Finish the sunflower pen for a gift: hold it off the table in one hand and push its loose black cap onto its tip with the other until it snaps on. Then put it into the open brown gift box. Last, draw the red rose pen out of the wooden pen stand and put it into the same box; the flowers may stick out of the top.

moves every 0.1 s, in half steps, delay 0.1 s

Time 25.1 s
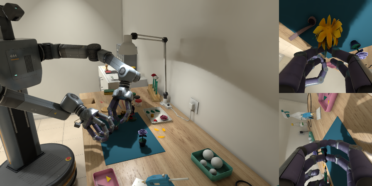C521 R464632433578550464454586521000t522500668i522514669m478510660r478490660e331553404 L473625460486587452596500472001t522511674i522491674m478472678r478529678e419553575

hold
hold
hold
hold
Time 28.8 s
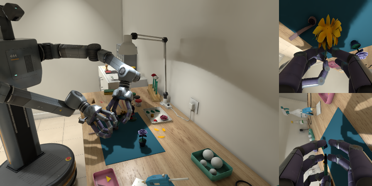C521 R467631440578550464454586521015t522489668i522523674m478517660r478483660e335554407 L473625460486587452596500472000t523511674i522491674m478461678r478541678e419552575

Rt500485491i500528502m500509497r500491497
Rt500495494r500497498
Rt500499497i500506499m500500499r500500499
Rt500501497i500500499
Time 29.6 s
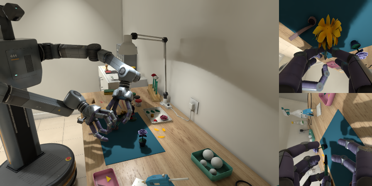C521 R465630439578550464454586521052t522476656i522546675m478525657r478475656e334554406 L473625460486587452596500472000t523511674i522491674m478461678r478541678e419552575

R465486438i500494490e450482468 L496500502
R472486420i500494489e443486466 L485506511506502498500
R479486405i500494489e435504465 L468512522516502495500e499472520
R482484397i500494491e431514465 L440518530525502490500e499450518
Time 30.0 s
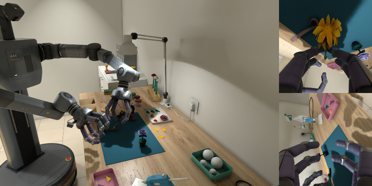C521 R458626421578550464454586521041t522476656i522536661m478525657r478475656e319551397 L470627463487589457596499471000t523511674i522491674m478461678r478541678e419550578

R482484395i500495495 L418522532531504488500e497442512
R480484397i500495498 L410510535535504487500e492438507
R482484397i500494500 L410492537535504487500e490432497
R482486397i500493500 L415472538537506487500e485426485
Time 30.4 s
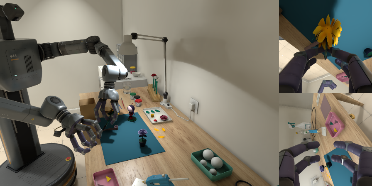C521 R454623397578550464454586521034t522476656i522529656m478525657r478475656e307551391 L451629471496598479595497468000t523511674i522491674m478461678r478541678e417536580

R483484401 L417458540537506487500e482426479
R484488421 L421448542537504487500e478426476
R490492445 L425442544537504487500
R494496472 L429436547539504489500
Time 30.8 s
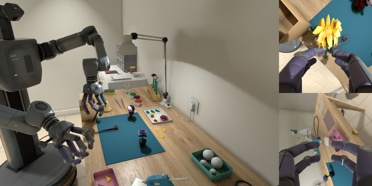C521 R451621381579550464454586521030t522476656i522524656m478525657r478475656e300550390 L436620480506600502593496465000t523511674i522491674m478461678r478541678e414523578

L436432551539504489500
L442434552537504487500
R500500500 L446438556537504487500
L452446560537504487500e466450476
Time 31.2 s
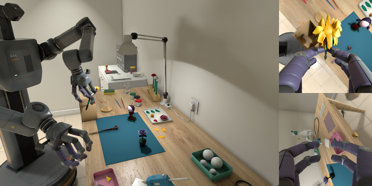C521 R451620379579550464454586521029t522476656i522524656m478525656r478475656e299550389 L421604494517593531592496460000t523511674i522491674m478461678r478541678e406507573

L460454563537504487500e466454476
L469468566539504487500
L477484568537504489500
L488504557529504492500
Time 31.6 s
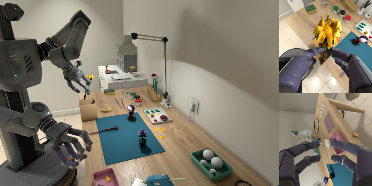C521 R451620379579550464454586521029t522476656i522524656m478525657r478475656e299550389 L415597507527581552590498457000t523511674i522491674m478461678r478541678e401500570

L497516542522502494500
L500514522512500497500
hold
hold
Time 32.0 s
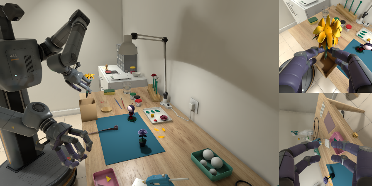C521 R451621379578550464454586521029t522476656i522524656m478525657r478475656e299550389 L414599515530573561590500455000t523511674i522491674m478461678r478541678e400499567

Lm500488498r500512498
Lm500480501r500520500
Lm500481500r500519500
Lm500480499r500519499
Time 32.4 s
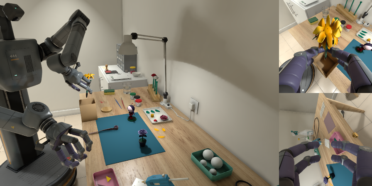C521 R451620379579550464454586521029t522476656i522524656m478525657r478475656e299550389 L414599515530573561590500455000t523511674i522491674m478447678r478555678e400499567

Lm500480497r500520497
Lm500480497r500520496
Lm500481495r500519495
Lm500481494r500519494
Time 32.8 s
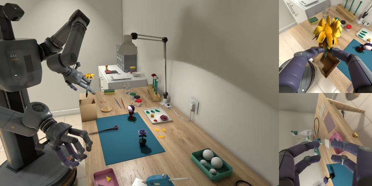C521 R451620379579550464454586521029t522476656i522524656m478525656r478475656e299550389 L414599515530573561590500455000t523511674i522491674m478424676r478578675e400499567

Lm500481493r500519493
Lm500482492r500517492
Lm500485494r500514494
hold
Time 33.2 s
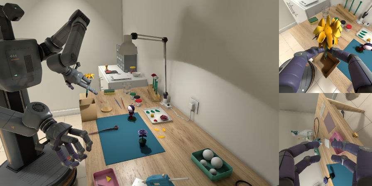C521 R451621379579550464454586521029t522476656i522524656m478525657r478475656e299550389 L414599515530573561590500455000t523511674i522491674m478402667r478600667e400499567

L500504502
L502520502
L504540500
L504556498
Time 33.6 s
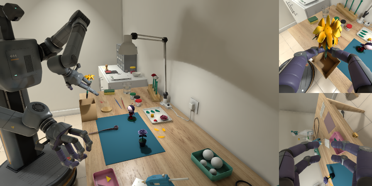C521 R451620379579550464454586521029t522476656i522524656m478525657r478475656e299550389 L415604515530573561590500456000t523511674i522491674m478394665r478607664e401501565

L504566498
L504564500
L502558500
L500552500
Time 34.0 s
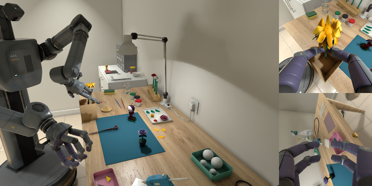C521 R451621379578550464454586521029t522476656i522524656m478525656r478475656e299550389 L416618515530573561590500456000t523511674i522491674m478394665r478607664e404508560

L500546498
L500538498e511526489
L500530500e518534501
L500518500e514526505
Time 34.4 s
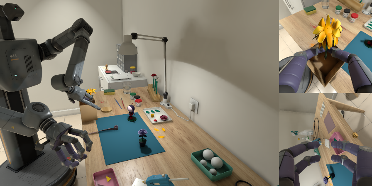C521 R451621379578550464454586521029t522476656i522524656m478525656r478475656e299550389 L416626514530573561590500456000t523511674i522491674m478394665r478607664e406512557

hold
hold
hold
hold
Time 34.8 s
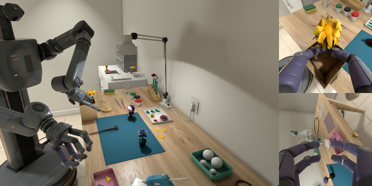C521 R451620379579550464454586521029t522476656i522524656m478525657r478475656e299550389 L416627514530573561590500456000t523511674i522491674m478394665r478607664e408516558

hold
Lt500512500i500494499m500506506r500494506
Lt500514498i500492499
Lt500512497i500492499
Lt500510499i500490500m500502502r500496503
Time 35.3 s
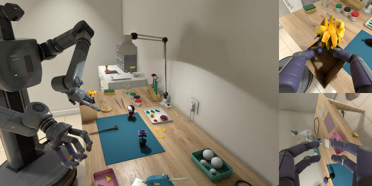C521 R451620379579550464454586521029t522476656i522524656m478525657r478475656e299550389 L416627514530573561590500455010t523519673i522490672m478398668r478604668e408516558

Lt500501502i500490502r500498501
Lt500498504i500493503
hold
Li500499502
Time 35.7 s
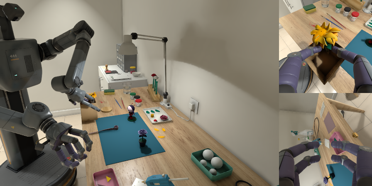C521 R451620379579550464454586521029t522476656i522524656m478525656r478475656e299550389 L416627514530573561590500456028t523525674i522478674m478399670r478600670e408516558

hold
hold
hold
L493486486
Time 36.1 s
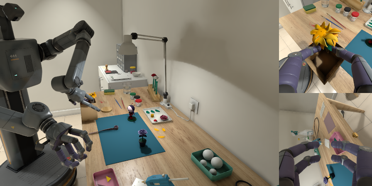C521 R451621379578550464454586521029t522476656i522524656m478525657r478475656e299550389 L416627514530573561590500455027t523523676i522477676m478399670r478600670e408516558

L486468473
L482454467
L482444469
L484426479500502500500
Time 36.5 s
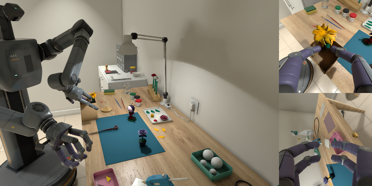C521 R451621379578550464454586521029t522476656i522524656m478525657r478475656e299550389 L413621509530573561590500455027t523523676i522477676m478399670r478600670e406513556

L492412499500504500500
L510420531500508500500
L533440562502512500500
L548464579502516500500e492468589
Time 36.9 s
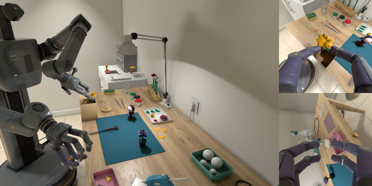C521 R451621378579550464454586521029t522476656i522524656m478525656r478475656e299550389 L412604509533573559588500452027t523523676i522477676m478399670r478600670e403505563

L554484584500518500500
L556496584502518500500
L558502584502516498500
L558506582502516498500
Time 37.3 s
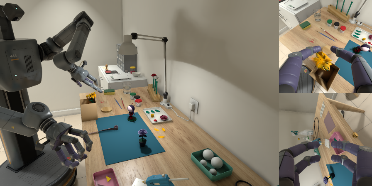C521 R451620379579550464454586521029t522476656i522524656m478525657r478475656e299550389 L426599529541573554580500439027t523523676i522477676m478399670r478600670e402501590

L560508582500518500500e483504594
L560510582500518500500
L560512580502518498500
L556512576502518498500
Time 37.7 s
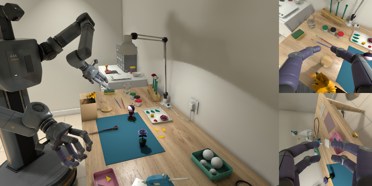C521 R451620379579550464454586521029t522476656i522524656m478525657r478475656e299550389 L437601545547573549572500430027t523523676i522477676m478399670r478600670e399502606

L553512570500516500500e477540592
L551510566500516500500e479566596
L551510566502516498500e477586600
L551512566502514498500e469596599
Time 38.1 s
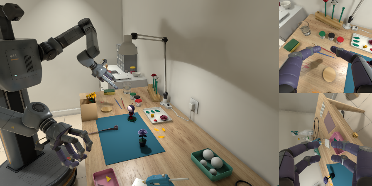C521 R451621379579550464454586521029t522476656i522524656m478525656r478475656e299550389 L451604563554573541561500421027t523523676i522477676m478399670r478600670e392517634

L549512565502514498500e461604591
L551510564502516498500e452610582
L551510562500516498500e445610570
L549512561500514498500e444610558
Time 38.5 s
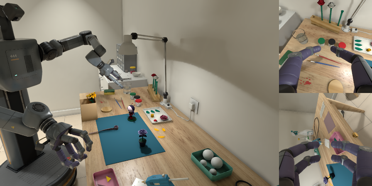C521 R451621379579550464454586521029t522476656i522524656m478525656r478475656e299550389 L461606575559573536552500415027t523523676i522477676m478399670r478600670e385535648

L551510562502514498500e445606544
R500500500 L555512570502516498500e440588534
L562514578500520498500e436564529
L569514587502522498500e438542527
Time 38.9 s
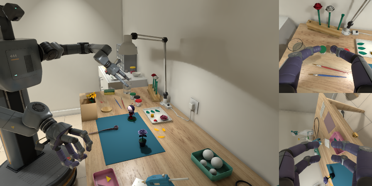C521 R451620379579550464454586521029t522476656i522524656m478525656r478475656e299550389 L474609590563573527540500408027t523523676i522477676m478399670r478600670e369560660

L566512585500520498500e451520520
L566512579500520498500e467506512
L566512577500522498500e475508508
L566512575500522498500e486508503
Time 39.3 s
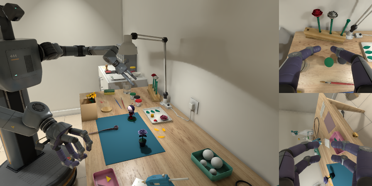C521 R451620379579550464454586521029t522476656i522524656m478525656r478475656e299550389 L489612609567573517525500403027t523523676i522477676m478399670r478600670e360563663

L568512575500522498500e496506500
L570516573498522498500
L569516567498520498500
L558516548500514498500
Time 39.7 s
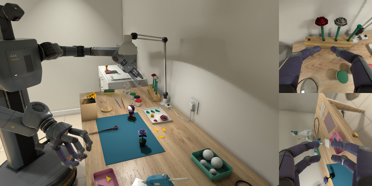C521 R451620379579550464454586521029t522476656i522524656m478525656r478475656e299550389 L504615625569572506508500400027t523523676i522477676m478399670r478600670e362562662

L542512527500510498500
L523508510
hold
L500498498
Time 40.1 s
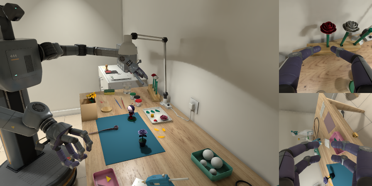C521 R451620379578550464454586521029t522476656i522524656m478525657r478475656e299550389 L512618631569572501502500400027t523523676i522477676m478399670r478600670e365560661

hold
hold
hold
L512504499500506500500t500501500i500499500m500521506r500479506
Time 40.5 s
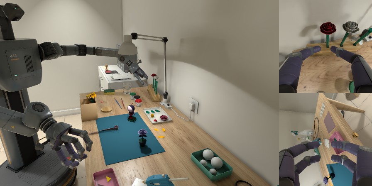C521 R451620379578550464454586521029t522476656i522524656m478525657r478475656e299550389 L512618631570572501502500400027t523523676i522477676m478399670r478600670e365560661

L528506500500514500500m500525506r500476506
L540510501500518500500r500479504
L546510501500518500500i500499500m500513501r500486501
L546508499500514500500m500511500r500488500
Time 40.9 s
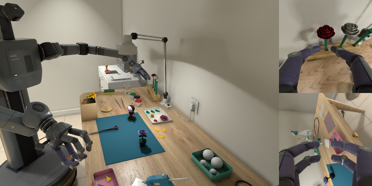C521 R451620379578550464454586521029t522476656i522524656m478525657r478475656e299550389 L519620631569572494492500400029t523524676i522476676m478423676r478576676e370557659

L542504497500508498500m500511500r500488500
L534504496500504498500m500511500r500488500
L528502496m500511500r500488500
L516500497m500511500r500488500
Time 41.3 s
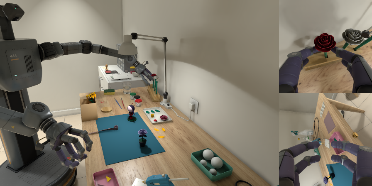C521 R451620379578550464454586521029t522476656i522524656m478525657r478475656e299550389 L527621630569572490486500401030t523524676i522475676m478437676r478562676e379552654

Lm500511500r500488500
Lm500511500r500488500
Lm500512500r500488500
Lm500512500r500488500
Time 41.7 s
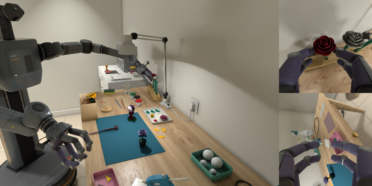C521 R451620379579550464454586521029t522476656i522524656m478525656r478475656e299550389 L529621630569572490486500401030t523524676i522475676m478450676r478547676e381551653

Lm500512500r500488500
Lm500512500r500488500
Lm500512500r500488500
Lm500513500r500494500
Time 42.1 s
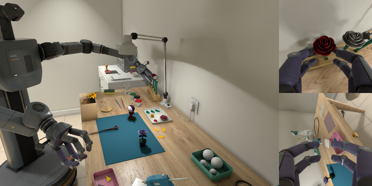C521 R451620379578550464454586521029t522476656i522524656m478525656r478475656e299550389 L529621630569572490486500401030t523524676i522475676m478466676r478531676e381551653

Lm500506500r500495500
Lt500496500i500504500m500506500r500495500
Lt500495500i500505500m500506500r500495500
Li500505500r500495500
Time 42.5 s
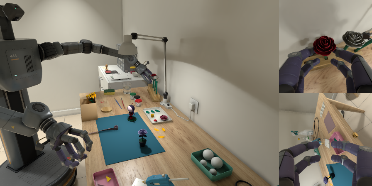C521 R451620379578550464454586521029t522476656i522524656m478525657r478475656e299550389 L529621630569572490486500401024t523521676i522478676m478475676r478525676e381551653

Lt500495500i500505500m500506500r500495500
Lt500495500i500505500m500506500r500495500
Lt500495500i500505500m500506500r500495500
Lt500495500i500505500m500506500r500495500
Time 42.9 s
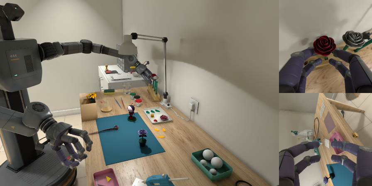C521 R451620379578550464454586521029t522476656i522524656m478525657r478475656e299550389 L529621630569572490486500401014t523516676i522483676m478481676r478520676e381551653

Lt500495500i500505500m500506499r500495500
Lt500495500i500505500m500506499r500495500
Lt499500500i500501500m500506500r500495500
Lm500505500r500495500
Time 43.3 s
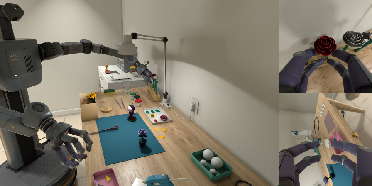C521 R451620379578550464454586521029t522476656i522524656m478525657r478475656e299550389 L529621630569572490486500401006t523512676i522486677m478488676r478514676e381551653

Lm500505500r500495500
Lr500494500
Lt500497499i500504498m500503499r500497499
Lt500493497i500510496m500508496r500492496
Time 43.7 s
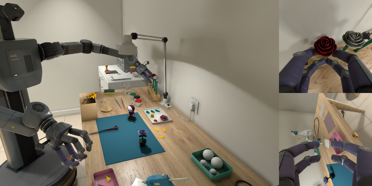C521 R451620379578550464454586521029t522476656i522524656m478525657r478475656e299550389 L529621630569572490486500401006t522513676i522487676m478492676r478509677e381551653

Lt500492497i500512495m500510495r500491495
hold
Li500509497r500491496
L500496500i500510497m500509496
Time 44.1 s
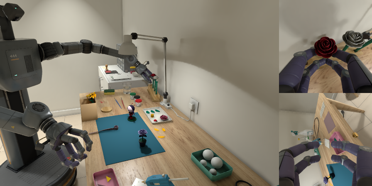C521 R451620379578550464454586521029t522476656i522524656m478525656r478475656e299550389 L529621630569572490486500401002t522510675i522490675m478494675r478508675e381551653

L500478500m500510496
L500458500t500493498i500510496r500490496
L500444500t500492497i500511495m500511495
L496436496r500489495
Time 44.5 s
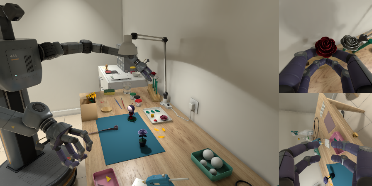C521 R451620379578550464454586521029t522476656i522524656m478525657r478475656e299550389 L529615630569572490486500401001t522510676i522490676m478494675r478508675e380551654

L483436487500498502500t500492496i500512495m500512495r500488495
L466440476500496500500t500491496
L448456454500492500500i500513494m500514494r500486494
L435472437500488500500t500492497i500513494m500516493r500484493
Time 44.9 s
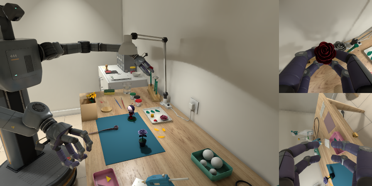C521 R451620379579550464454586521029t522476656i522524656m478525657r478475656e299550389 L521601624569572492489500401000t522508674i522493674m478494675r478508675e374554658

L430480425500486500500t500490496i500515493m500518492r500482492
L432488421502486500500t500489495i500517492m500519490r500480490
L434494417502486500500i500517491m500520489
L436496414500486500500t500488494i500518491m500521489r500479489
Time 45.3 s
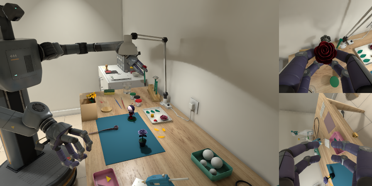C521 R451620379579550464454586521029t522476656i522524656m478525656r478475656e299550389 L508597610571571500499501400000t522507675i522493674m478495675r478508676e369556660

L436496414500486500500
L438496414500484502500
L439496412500484502500
L439498412502484500500
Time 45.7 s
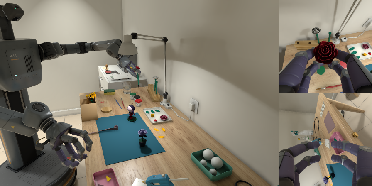C521 R451620379578550464454586521029t522476656i522524656m478525657r478475656e299550389 L493596589571570509512501401000t522507674i522493674m478495675r478508675e372554659

L441498412502484500500
L443496412500484500500
L441496412500484500500
L441494412502482500500
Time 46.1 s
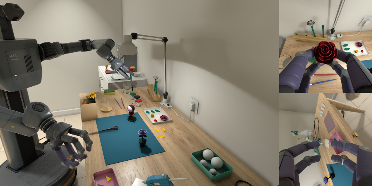C521 R451620379578550464454586521029t522476656i522524656m478525657r478475656e299550389 L481595572570570517523501403000t522507674i522493674m478495675r478508675e380549654

L443494412502482500500e571448433
L443494412500482500500e570444421
L444492414500480500500e566444415
L442494414500480500500e563452405
